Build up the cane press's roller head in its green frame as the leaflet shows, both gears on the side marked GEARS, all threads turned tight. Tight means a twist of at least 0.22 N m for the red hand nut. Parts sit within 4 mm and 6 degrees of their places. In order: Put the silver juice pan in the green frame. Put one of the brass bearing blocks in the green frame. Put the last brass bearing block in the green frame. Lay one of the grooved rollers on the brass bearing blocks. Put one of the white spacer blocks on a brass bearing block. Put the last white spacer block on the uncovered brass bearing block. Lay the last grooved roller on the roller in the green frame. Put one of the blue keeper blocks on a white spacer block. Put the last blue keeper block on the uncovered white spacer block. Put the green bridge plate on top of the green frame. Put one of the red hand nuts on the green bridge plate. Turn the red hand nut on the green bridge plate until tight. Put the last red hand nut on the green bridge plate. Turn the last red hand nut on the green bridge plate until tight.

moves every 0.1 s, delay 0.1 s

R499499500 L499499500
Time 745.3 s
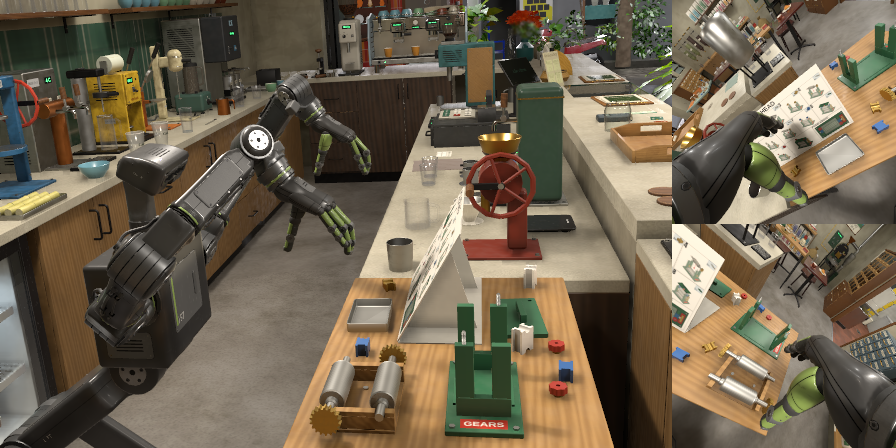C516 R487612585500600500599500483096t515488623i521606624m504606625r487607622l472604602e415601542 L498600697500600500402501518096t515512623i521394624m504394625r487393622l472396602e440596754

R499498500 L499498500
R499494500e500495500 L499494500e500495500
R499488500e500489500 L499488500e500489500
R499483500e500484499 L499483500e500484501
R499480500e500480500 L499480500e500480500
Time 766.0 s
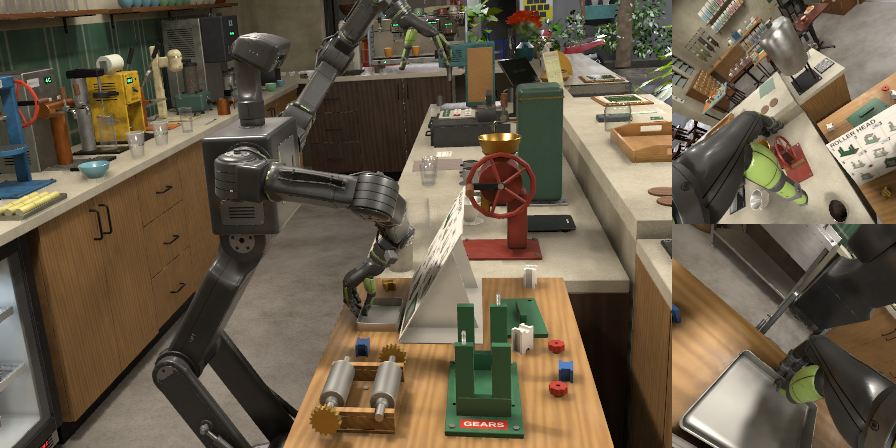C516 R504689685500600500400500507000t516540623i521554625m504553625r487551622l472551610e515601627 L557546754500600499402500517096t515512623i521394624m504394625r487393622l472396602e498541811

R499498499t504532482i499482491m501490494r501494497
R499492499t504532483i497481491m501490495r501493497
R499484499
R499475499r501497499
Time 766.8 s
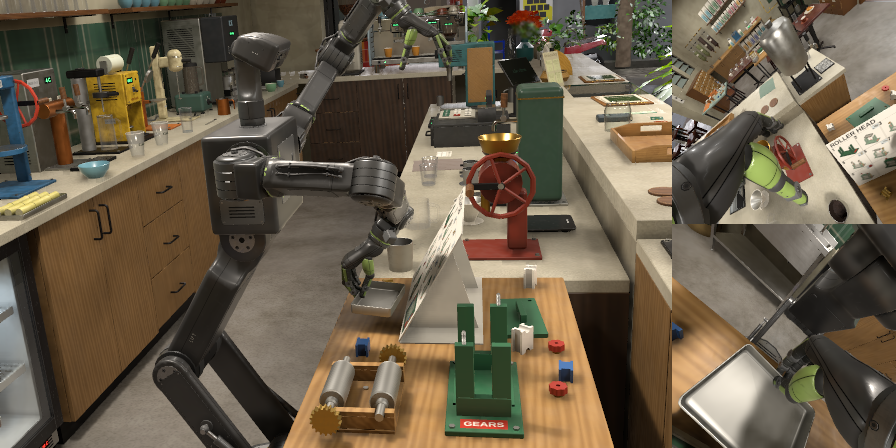C516 R503676685500600500400500507000t518541623i522554625m504551624r488547621l472551609e514592624 L557546754500600499402500517096t515512623i521394624m504394625r487393622l472396602e498541811

R499495499
hold
hold
R499489499
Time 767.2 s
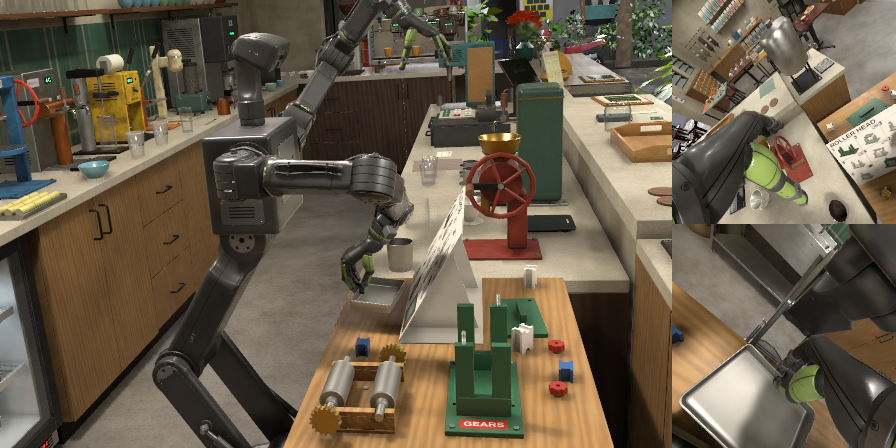C516 R504674685500600500400500507000t518541623i522554625m504551624r488547621l472551609e514591624 L557546754500600499402500517096t515512623i521394624m504394625r487393622l472396602e498541811

R498476495
R497466482
R494462467500499499500
R493466452t499531483
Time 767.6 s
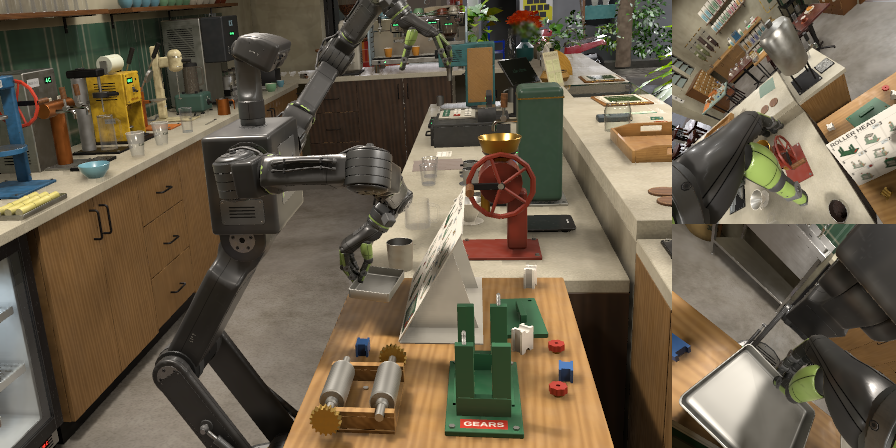C516 R503664680500600500400500506000t518541623i521554625m504551624r488547621l472551609e512585620 L557546754500600499402500517096t515512623i521394624m504394625r487393622l472396602e498541811

R492472444499498499500
R491476441
R492477441499498500500
R494477440499498500500e454490462
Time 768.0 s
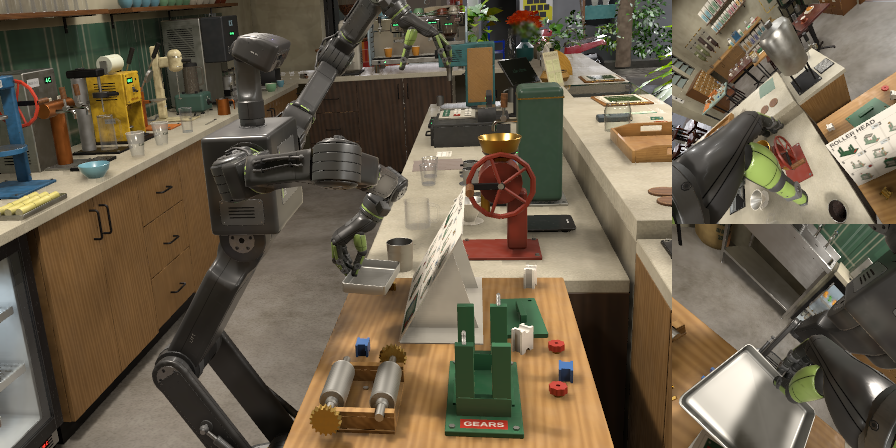C516 R499652657502600500400502504000t518541623i521554625m504551624r488547621l472551609e497577600 L557546754500600499402500518096t515512623i521394624m504394625r487393622l472396602e498541811

R497477440499497499500e452492466
R502478440e455496473
R508480441498498499500
R517481442498497499500
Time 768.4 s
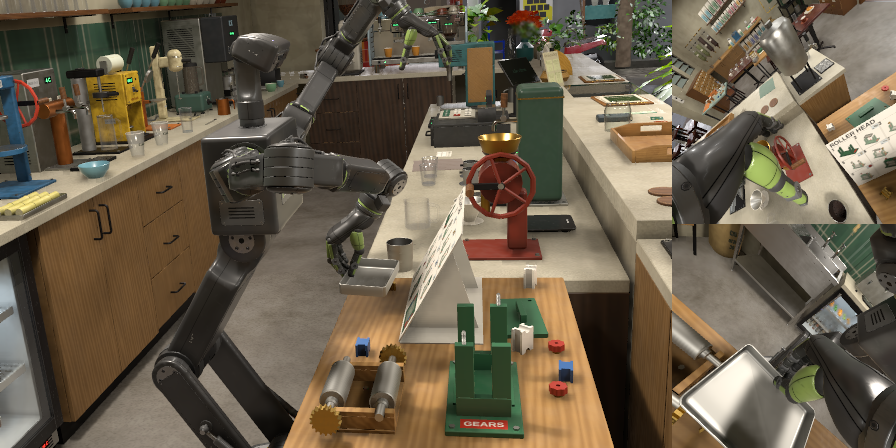C516 R499643631503600500400503501000t518541623i521554625m504551624r488547621l472551609e476574585 L556546754500600499402500517096t515512623i521394624m504394625r487393622l472396602e498541811

R526483444t498531483i498479490
R534486449498498499500
R541489453498497499500
R548491459498497499500e526494513
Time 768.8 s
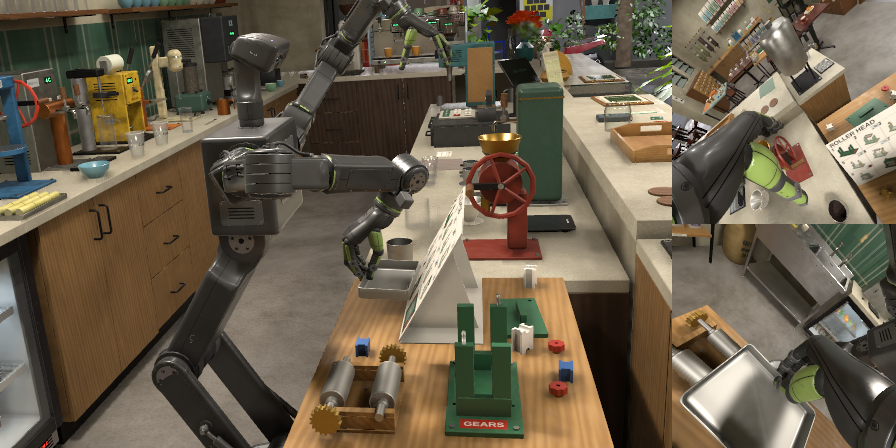C516 R510637608504600500400504497000t517541623i520554625m504551624r488547621l472551609e468575582 L557546753500600500402500517096t515512623i521394624m504394625r487393622l472396602e498541811

R552493464498498499500e535493519
R556496470498498499500e542497525
R557499474498498498500e548502531
R552503480498498498500
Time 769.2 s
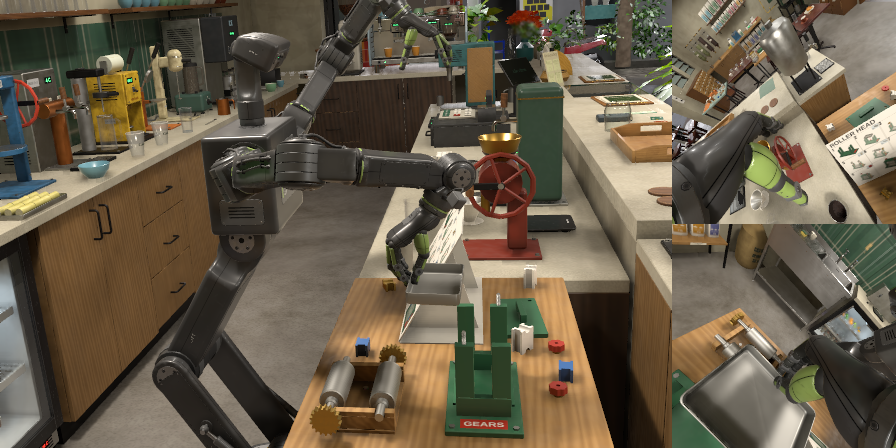C516 R532635592504600499400504494000t517541623i520554625m504551624r488547621l472551609e481573588 L557546753500600500402500517096t515512623i521394624m504394625r487393622l472396602e498541811

R545505483
R533510488498498499500
R517517495t498530483i499478489m500492496r500499500
R506516499
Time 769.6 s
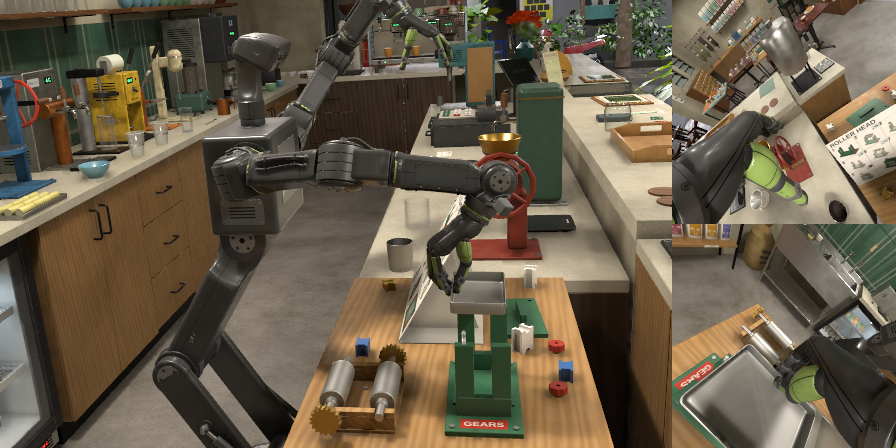C516 R549639585505600498400504492000t517541623i520554625m504551624r488547621l472551609e499578602 L557546753500600500402500517096t515512623i521394624m504394625r487393622l472396602e498541811

R501507500
hold
R499499501500500499500
hold
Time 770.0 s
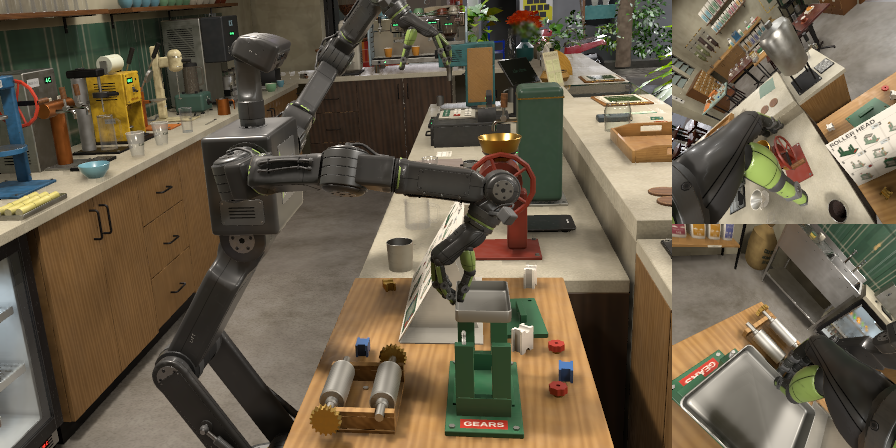C516 R550642585505600498400505492000t516541623i520554625m503551625r488548622l472551609e501581603 L556546753500600500402500517096t515512623i521394624m504394625r487393622l472396602e498541811

R499500501500500499500
R498502501500501498500t497530484
R497504501501501498500
R498504501501501498500
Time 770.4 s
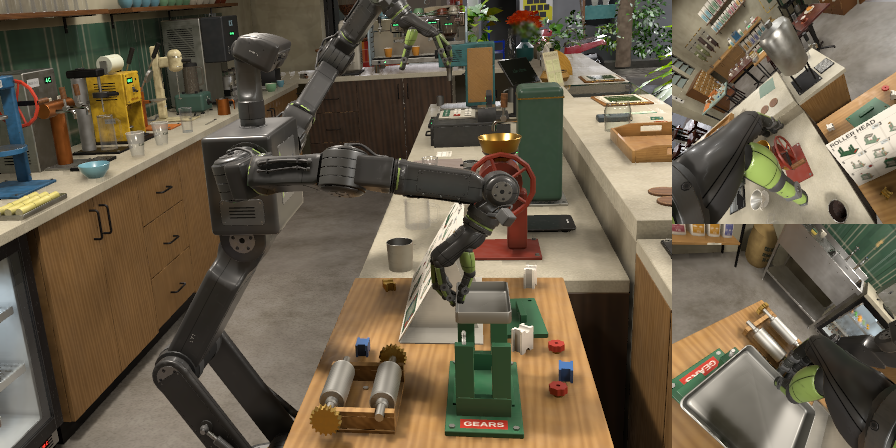C516 R550643585507600498400507493000t516541623i520554625m503551625r488548622l472551609e500581602 L557546754500600500402500517096t515512623i521394624m504394625r487393622l472396602e498541811

R498504501
R498504501
R499504501
R499504500
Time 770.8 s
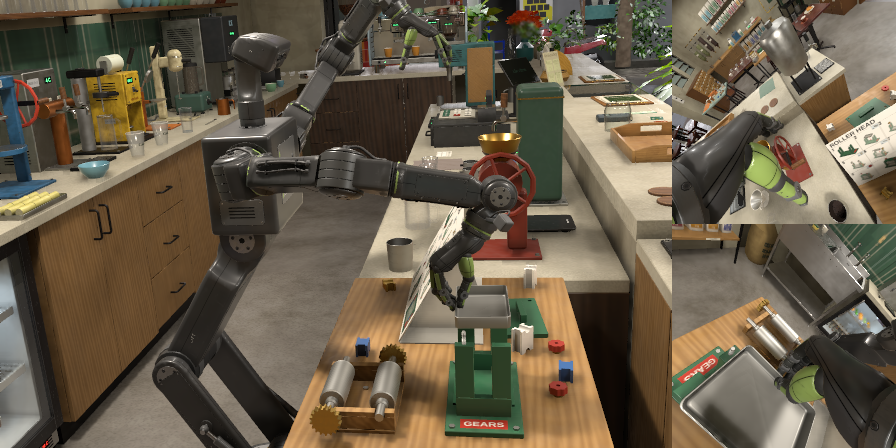C516 R550646585508600498401508493000t516541623i520554625m503551625r488548622l472551609e499582601 L557546753500600500402500517096t515512623i521394624m504394625r487393622l472396602e498541811

R499504500
R499504500
R499504501
R498504501
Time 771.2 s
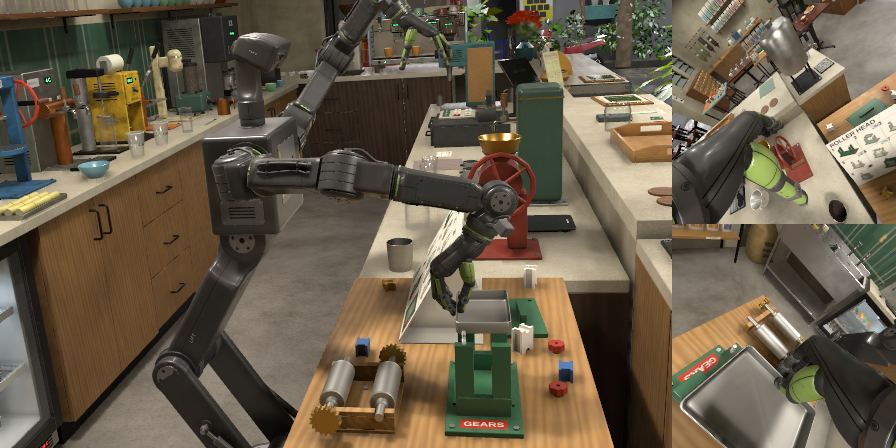C516 R550648585508600498401508493000t516541623i520554625m503551625r488548622l472551609e500583602 L557546753500600500402500517096t515512623i521394624m504394625r487393622l472396602e498541811

R498504501
R499504500
R499504500
R499504501
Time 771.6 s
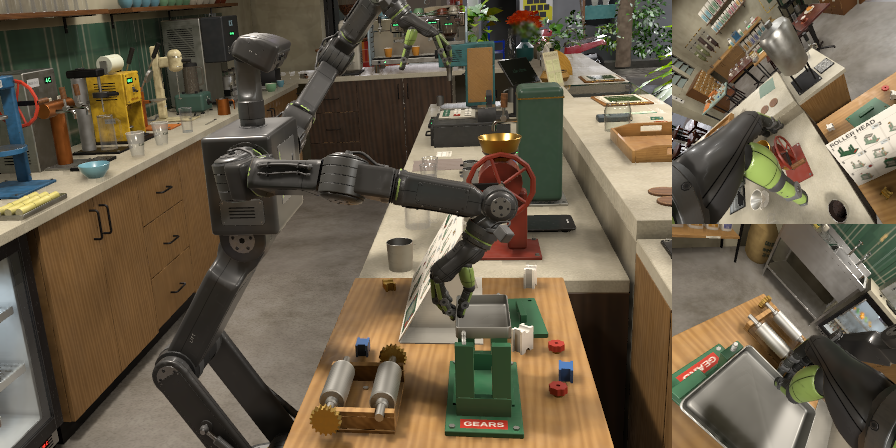C516 R550651585508600498401508493000t516541623i520554625m503551625r488548622l472551609e500584602 L557546753500600500402500517096t515512623i521394624m504394625r487393622l472396602e498541811

R499504501
R499502501
R498500500
hold
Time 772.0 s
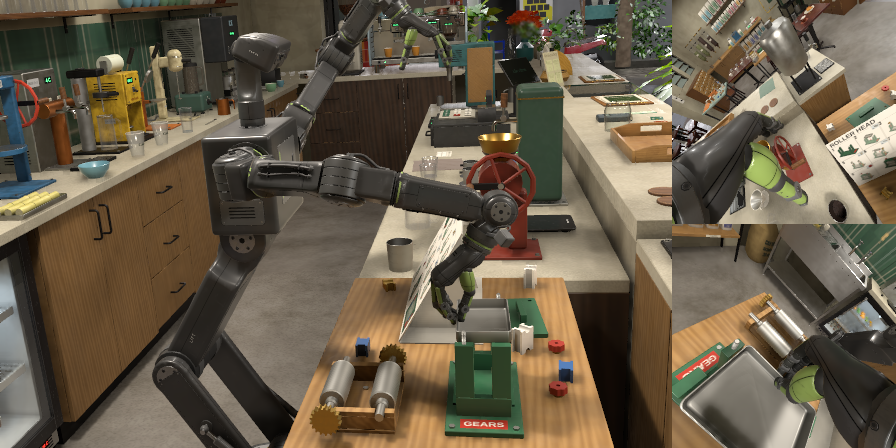C516 R550653585508600498401508493000t516541623i520554625m503551625r488548622l472551609e500585602 L557546753500600500402500517096t515512623i521394624m504394625r487393622l472396602e498541811

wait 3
R499498501
R499498502
hold
R498498501t496530484
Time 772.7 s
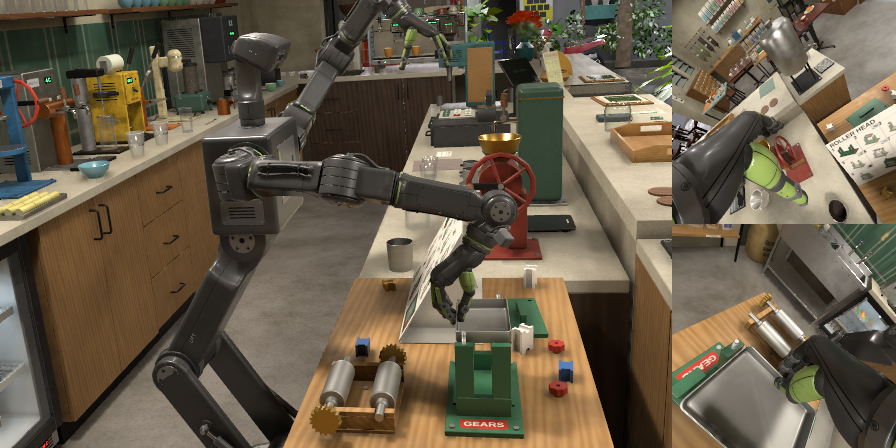C516 R550653586508600498401508493000t516541623i520554625m503551625r488548622l472551609e500585602 L557546753500600500402500517096t515512623i521394624m504394625r487393622l472396602e498541811

hold
hold
R499509501
R499521501
